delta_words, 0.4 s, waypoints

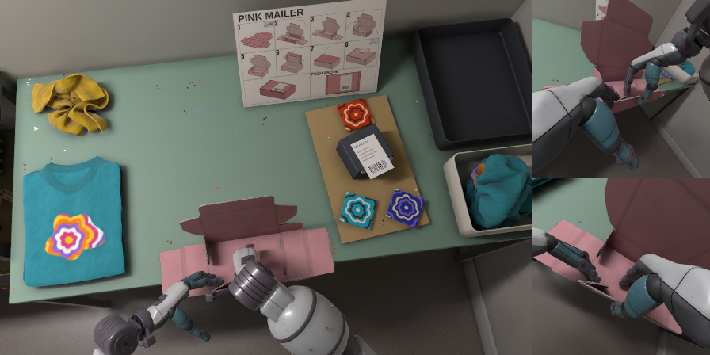R -51 1281 105, 5 93 -36, -10 37 92, 55, tips 28 39 154, 29 106 159, 5 123 154. L -149 1281 37, 76 61 -20, -18 -11 -98, 119, tips 21 14 152, 30 -128 153, 6 -130 155. Base. Camera 2106, 0 95 30, 100 0 0

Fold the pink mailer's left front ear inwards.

R down 8 near 4 tipnear 3 close 15t500503499i500500500m500498502 L down 1 away 1t500500500i498508502m500500500 B500500500
